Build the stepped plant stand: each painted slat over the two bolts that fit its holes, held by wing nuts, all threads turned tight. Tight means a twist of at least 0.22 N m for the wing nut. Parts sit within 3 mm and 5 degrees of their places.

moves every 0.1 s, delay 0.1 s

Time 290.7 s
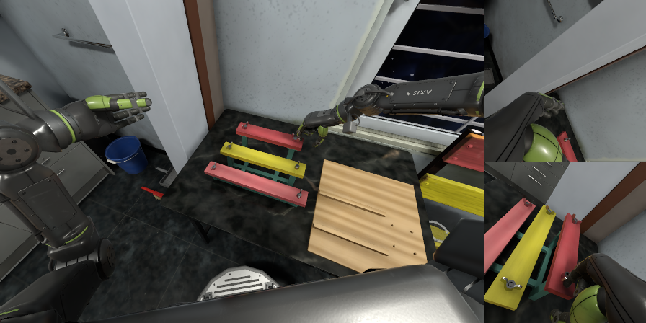C552 R558617365500600500415500552020t515522625i514571625m506543574r490540566l479539559e608527298 L445556341586511549549460423096t515512623i521394624m504394625r487393622l472396602e414612269 E492552

R480500500
R484500508
R489500512i500504501
R496500514i499505501
R501499514i499506501
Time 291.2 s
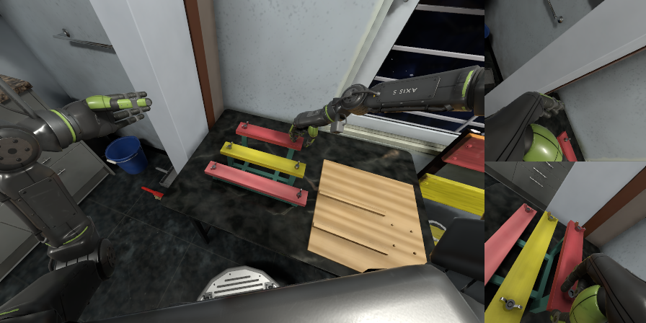C552 R551617368500600500414500552017t516522625i516565624m506543574r490540566l479539559e604528304 L445556342586511549549460423096t515512623i521394624m504394625r487393622l472396602e414612269 E492552

R507499512i499507501
R511499509i499506501
R515499505
R516499500i499501500
R516499494
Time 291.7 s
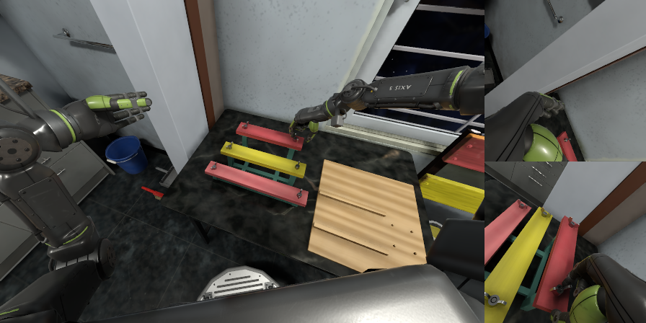C552 R555617373500600500414500552022t516522625i515576626m506544574r490540566l479539559e605531304 L445556341586511549549460423096t515512623i521394624m504394625r487393622l472396602e414612269 E492552

R514499488i499496499
R509499483i499494499e507492490
R504499480i500491499e506491490
R495499480i501490499
R486500483i501491499
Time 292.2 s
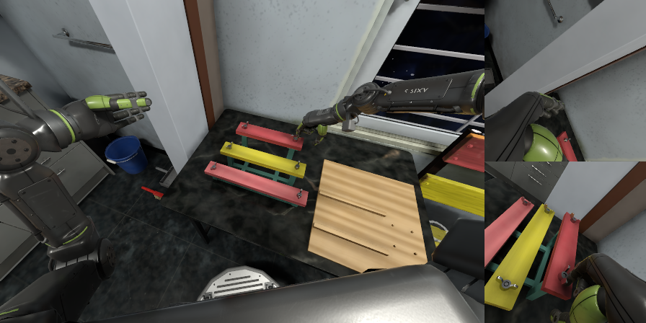C552 R559617367500600500415500553023t515522625i514575625m506543574r490540566l479539559e608527298 L445556341586511549549460423096t515512623i521394624m504394625r487393622l472396602e414612269 E492552

R481500491i501493499
R480500499i501497500
R484500507
R489500512i500503501
R495500514i499506501
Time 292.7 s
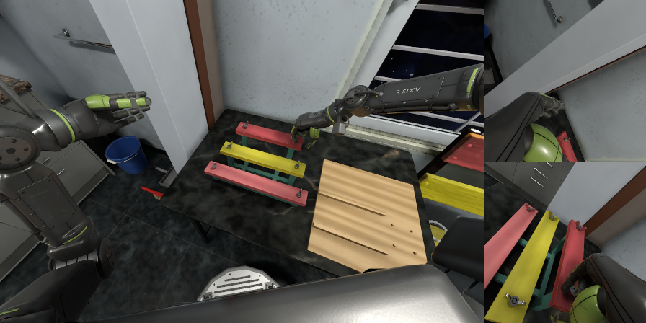C552 R551617367500600500415500552017t516522625i516564624m506543574r490540566l479539559e603526304 L445556342586511549549460423096t515512623i521394624m504394625r487393622l472396602e414612270 E492552

R501499513i499507501
R502498508i499507501
Ri499506501
hold
Ri499504500
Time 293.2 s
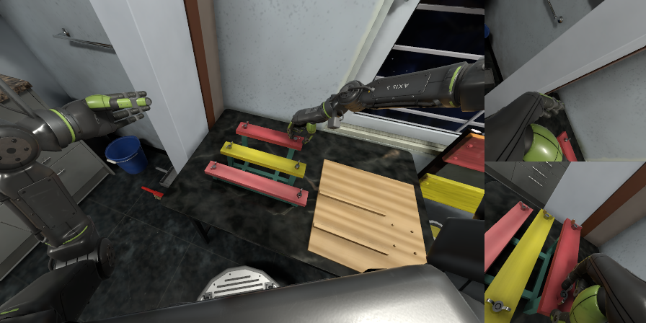C552 R551617371500600500414500552021t516522625i515572626m506544574r490540566l479539559e602528305 L445556341586511549549460423096t515512623i521394624m504394625r487393622l472396602e414612269 E492552

Rt499507500i499495500
R500499500501501500500t499513500i500488500
Rt499513500i500487500
R500499500501501500500t500504499i500494499
R500499500501502500500t501506498i501491497m500500498r500500499l500500499
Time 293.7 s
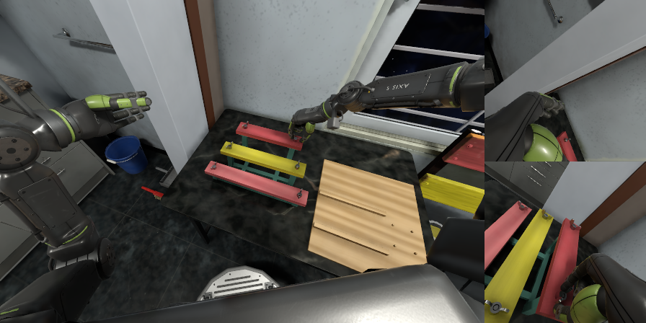C552 R551617372500600501415500553007t514533625i515565627m506544574r490540566l479539559e602527305 L445556341586511549549460423096t515512623i521394624m504394625r487393622l472396602e414612269 E492552

R500500500500505500500t502509496i502487495m500500497r500500497l500500497
R499499501500508500500t502511496i502486495
R499499500500512500500t502511497i502485496m500500497r500500497
R498499500500516500500m500500497r500500497l501501498
R498499500500522500500t502505499i501492498m500500497l501501498
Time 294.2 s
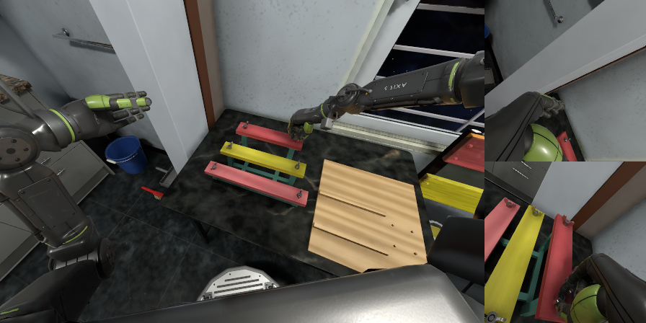C552 R550617373500600501426500567001t514536623i516561625m506544570r490540562l479540556e598522306 L445556341586511549549460423096t515512623i521394624m504394625r487393622l472396602e414612269 E492552

R499500500500525500500t501502500i500497499m500500497r500500497l501501498
R501500500500521500500t502504499i500497499m500500497r500500497l500500498
R501499500500513500500m500500497r500501498l500500498
R501499500500506500500t501506498i500495498m500500497r500501498l500500498
Rt501508498i500494498m500500497l500501498
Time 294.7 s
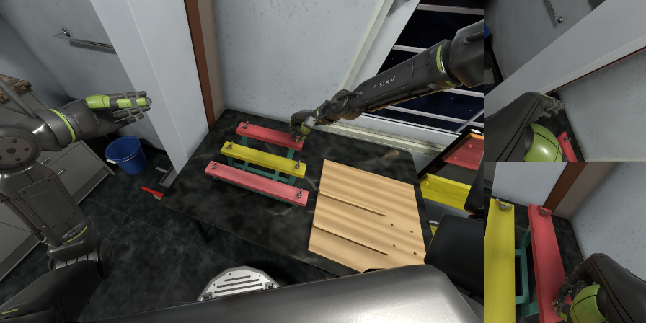C552 R550617373500600500449500586003t515535624i516560625m506544566r490541558l479540553e587513308 L445556341586511549549460423096t515512623i521394624m504394625r487393622l472396602e415612269 E492552

Rt502510497i501493498m500501498r499501498
R501499500t501511496i501491497m500501498
Rt501512496i501490497r500501499
Rr500501499
hold
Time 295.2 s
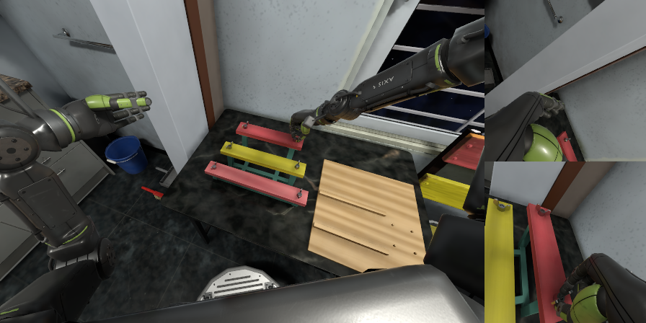C552 R550617373500600500450500586002t515535623i516560625m506545563r490542556l478541551e587512308 L445556341586511549549460423096t515512623i521394624m504394625r487393622l472396602e414612270 E492552

Rr500501499
hold
hold
R500499499
hold
hold
hold
R500499499
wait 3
R501499500500498500500t501508497i501492497
R501499501500496500500t500503499i500497499
R501498500500494500500t500499500i500501500
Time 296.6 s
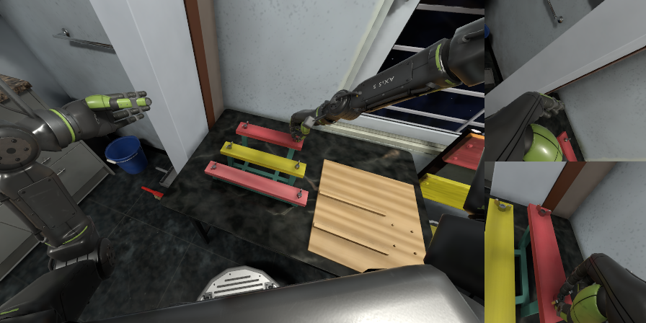C552 R550617373500600500448500585002t515535623i516560625m506545563r490543556l478541551e588513308 L445556341586511549549460423096t515512623i521394624m504394625r487393622l472396602e414612269 E492552

R501497500501493500500t500497500i500504500
R501494500501493501500t500495500i500505500
R500490499500493500500t500491500i500508500m500498503r500500503l500499502
R500485498500493500500t500492501m500498505r500499504l500498505
R501481496500493500500i499503501m500499509r500498507l500499504
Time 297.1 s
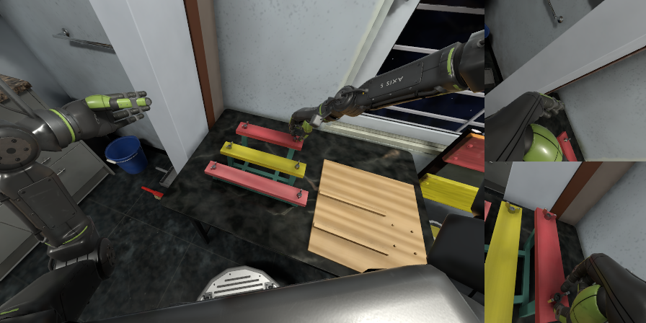C552 R550615373500600500437500578012t515528623i516567625m506544564r490543557l478541552e593515305 L445556341586511549549460423096t515512623i521394624m504394625r487393622l472396602e414612269 E492552

R511479486500494500500m500500506r500499504
R521479474500494500500r499501503l500500502
R529484463500494500500m500500502r500500502
R533491457500494500500m500500502r500500502
R535497454499494500500m500500502l501500502e536504457
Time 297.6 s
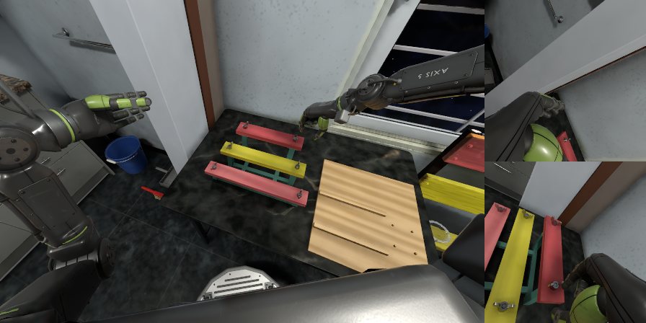C552 R560605361499600501429499570017t515524624i515570626m506543572r490541564l478540557e608511289 L445556341586511549549460423096t515512623i521394624m504394625r487393622l472396602e414612269 E492552

R535499453499495499500m500501502r500500502e534508454
R534500453500495499500r500499501e530509451
R534500453500495500500r500499501l500500501
R533500454499494500500l500499501
R531500456499495499500
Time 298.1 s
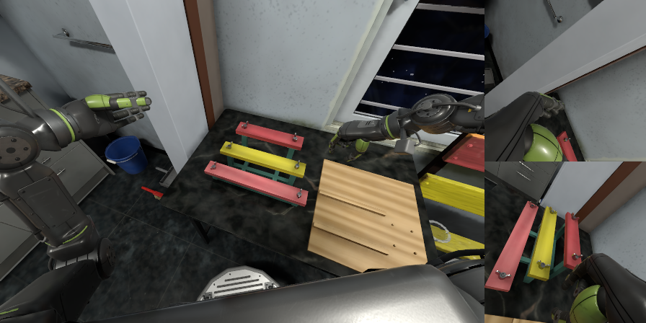C552 R578605337499600502422498563017t515524624i515569626m506544574r490541566l479540559e623516262 L445556342586511549549460423096t515512623i521394624m504394625r487393622l472396602e414612270 E492552

R525500464499496499500
R519500473499497499500
R510500486
R504499495
hold
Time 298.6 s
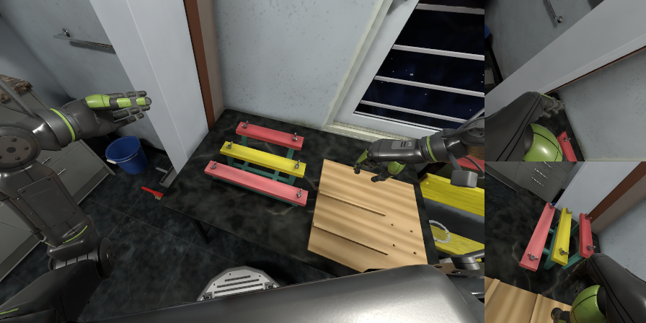C552 R588606324499600501419499558017t515524624i515569626m506544574r490540566l478539560e625516251 L445556342586511549549460423096t515512623i521394624m504394625r487393622l472396602e414612270 E492552

hold
hold
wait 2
R500498498
hold
hold
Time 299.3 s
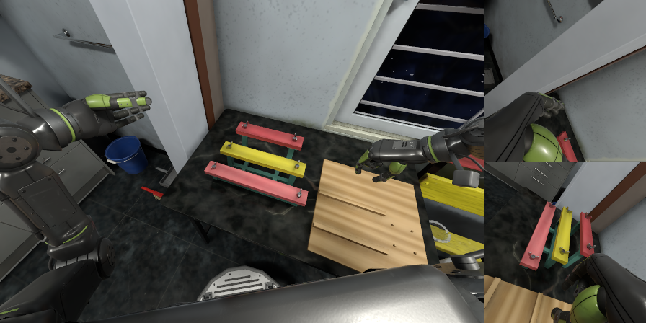C552 R588605324500600501419499558017t515524624i515569626m506544574r490540566l478539560e625516251 L445556342586511549549460423096t515512623i521394624m504394625r487393622l472396602e414612270 E492552

hold
R498499500
R497498503501501501500
R495496508504502504500
R493494514507503506500e505510499
R491492520510504508500e505511501
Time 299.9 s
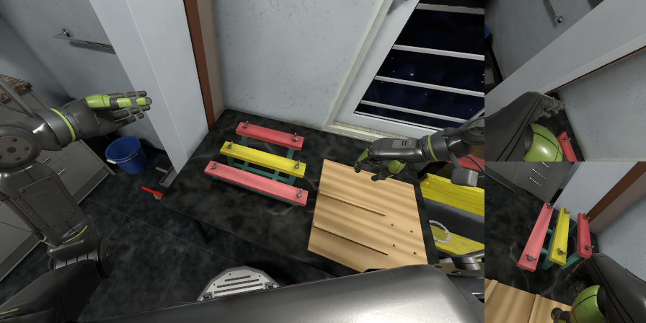C552 R587605326496600504420494560017t515524624i515569626m506544574r490540566l478539560e626518251 L445556342586511549549460423096t515512623i521394624m504394625r487393622l472396602e414612270 E492552

R489490525513505509500e506515501
R489487531515507511500e508522500
R491485535515510512500e509526500
R494484538515512512500e508528504
R497485540515514511500e507530507
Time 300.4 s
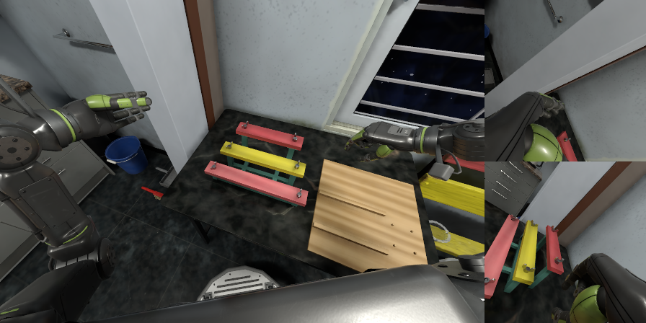C552 R582599344480593530433465565017t515524624i515569626m506544574r490540566l478539560e630530252 L445556342586511549549460423096t515512623i521394624m504394625r487393622l472396602e414612270 E492552

R499486542513516510500e506532509
R500490540510516509500e504534513
R500494537507516509500e502534515
R497499534503516508500
R493505531498514506500
